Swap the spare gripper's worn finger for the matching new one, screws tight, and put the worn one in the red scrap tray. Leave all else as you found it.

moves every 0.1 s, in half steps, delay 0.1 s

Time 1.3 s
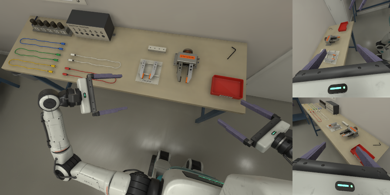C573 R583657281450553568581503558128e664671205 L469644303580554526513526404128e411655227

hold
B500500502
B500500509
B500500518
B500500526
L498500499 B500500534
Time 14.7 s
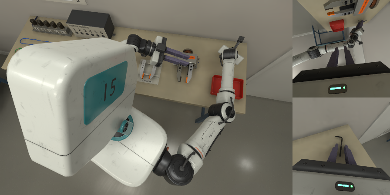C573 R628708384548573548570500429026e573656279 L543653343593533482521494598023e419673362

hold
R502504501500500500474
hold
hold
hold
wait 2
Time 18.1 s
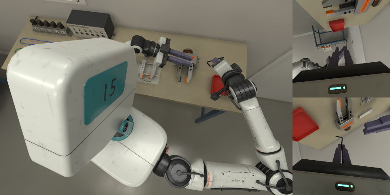C573 R573653341502561579425449542005e596635220 L549655341593532481522495597019e424674361

R472490481502468473500 L531512495
R486494491502486488500 L515506498
R494498498501496498500
hold
hold
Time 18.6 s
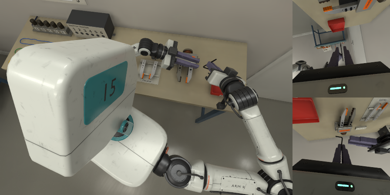C573 R567650336495561579407468519005e596634216 L556658340593532481522495598019e430675360

L505502497
L512504495
L521508494
L529512494
L533512494
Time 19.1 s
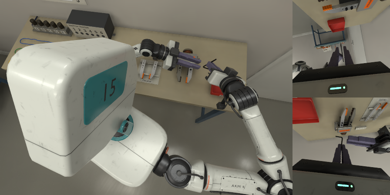C573 R567650336495561579407467519005e596634216 L559659339593532481521495598019e432675359

L531512493
L523508493
L514506496
L506504500
hold
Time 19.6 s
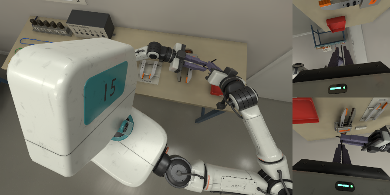C573 R567650336495561579407467519005e596634216 L566661338593532481521494598019e438676357

hold
L500500500500500500481
hold
hold
hold
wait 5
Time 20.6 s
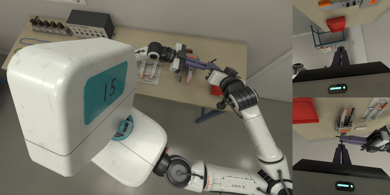C573 R567650336495561579407467519005e596634216 L566662338593532481521494598005e438676357

hold
hold
hold
R500500500500500500521
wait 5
R500498494
R498494485
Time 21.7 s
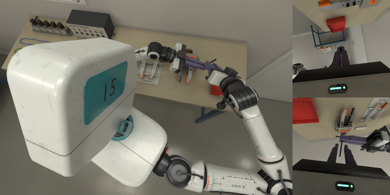C573 R567650336495561579407467519026e596634216 L566662338593532481521494598005e438676357

R499490468 L498502499506502502500
R498486451499504504500 L494504505517506505500
R498486447499512516500 L491508510532512510500
R502488454498524535500 L485514516552522514500
R510496468496536553500 L481520519565530520500
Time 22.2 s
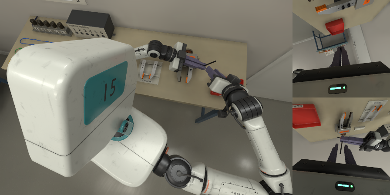C573 R566647326495560580410462523026e594634206 L565663339590539482527482595005e438672360

R516502482495548570500 L478522523570538524500
R519506487495556578500 L475522526570544524500
R518506489494558580500 L473522525568550525500
R518504491493558582500 L472522523565556527500
R519506491493558584500 L473520525561558525500
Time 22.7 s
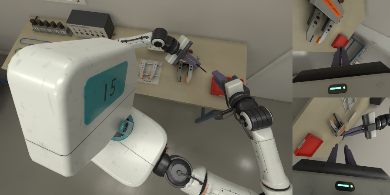C573 R570648320493560580470422555026e591634198 L559669345572567485565442549005e442653366

R519508491493558584500 L473520525557562526500
R519506491493558582500 L471520525552566529500
R518506491492556581500 L471518525547570529500
R518506491491556583500 L471518525543572530500
R519506491490554579500 L471518525537574530500
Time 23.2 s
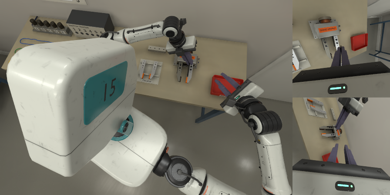C573 R576649318490558580562441551026e589635192 L551674352543590490585456470005e451639364

R518506491489552574500 L471516525532578533500
R513504493494542561500 L473514525526576531500
R510502495496528541500 L474512521518570529500
R505500497497516522500 L478510518513558525500
L486506512507540519500
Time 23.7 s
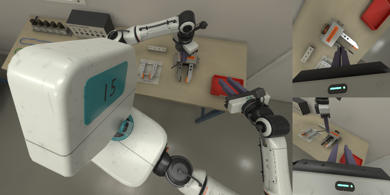C573 R580651315488557581598496518026e587634189 L543679359510599497548493412005e464630356

L494504506503522509500
L497502503503510503500
hold
hold
hold
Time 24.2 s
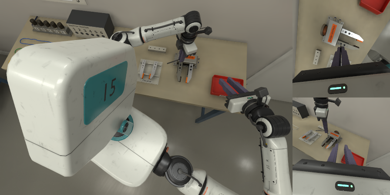C573 R580650315488557581599500515026e587634189 L541680361500600500529500404005e468629353

L500516500
L500530500
R500502500499500502500 L500534500
L500532500
L500526500e497510503
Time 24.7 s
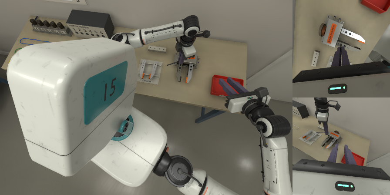C573 R580651315487557581599500515026e587634189 L541686361500600500529500404005e467632354

L500518500e499504502
L501512498e497504501
R500498500 L501508498e497504501
Le500502500
hold
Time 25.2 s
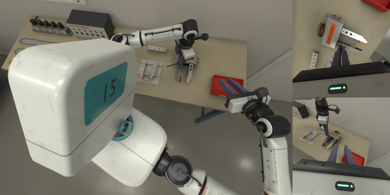C573 R580650315487557581599500515026e587635189 L541689361500600501529501404005e467633354

hold
L500500500
L501496498
L499494497
hold
L498500499
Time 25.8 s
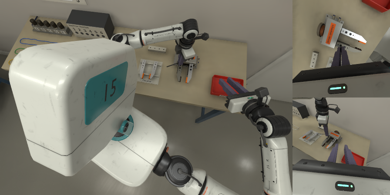C573 R580651315487557581599500515026e587635189 L541688360500600500529500404005e467633354

L499506502
L499510502
L500510500
hold
hold
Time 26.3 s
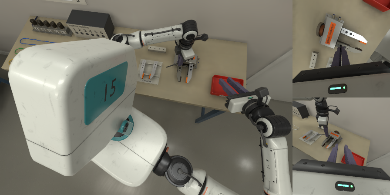C573 R580651315487557581599500515026e587635189 L541690361500600500529500404005e466634355

L501502496498452499500
L504502495498404499500
L506502494500390500500
L506502495500390500500e508496496
L507502498500390500500
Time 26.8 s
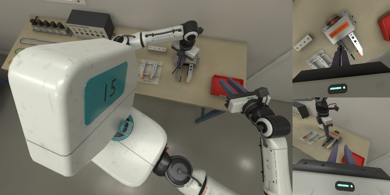C573 R580651315487557581599500515026e587635189 L541690359500600500583500444005e467635354

L507502498500390500500
L508502500500390500500
L508502502498390499500
Re500502500 L505502504500388500500e506498494
L505502506500388500500
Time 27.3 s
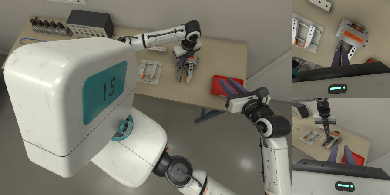C573 R580651315487557581599500515026e587634189 L544690359500600500589500546005e469635352

L505502506500390500500
L502502507500390500500
L500502506499390502500
Re500502500 L498502508497390501500e503498499
L496502507500388500500e497498503
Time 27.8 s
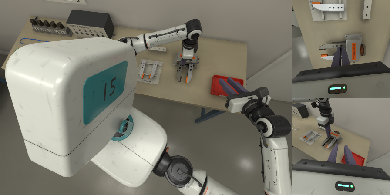C573 R580651315487557581599500515026e587634189 L545690361500600500503500600005e471636351

L496502507500388500500e497504503
L494502505499390502500e498506499
L492502504497390501500
L493502502497390501500
L492502500499390502500
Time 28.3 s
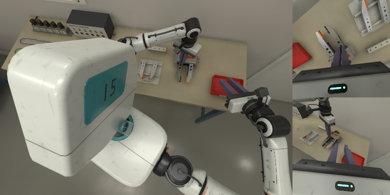C573 R580651315487557581599500515026e587635189 L544690363501600500413500550005e470636351

L492502498500390500500e491504508
L492502498498390499500e487506508
L493502496498390499500e494510505
L494502494497390501500e495508503
L494502492498390499500e496508505
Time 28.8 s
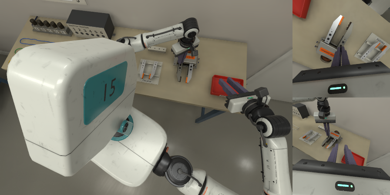C573 R580651315487557581599500515026e587635189 L541690363500600501415500448005e469638353

L496502492500398500500e493512502
L497502495498438499500
L501502498498478499500
L501502498
hold
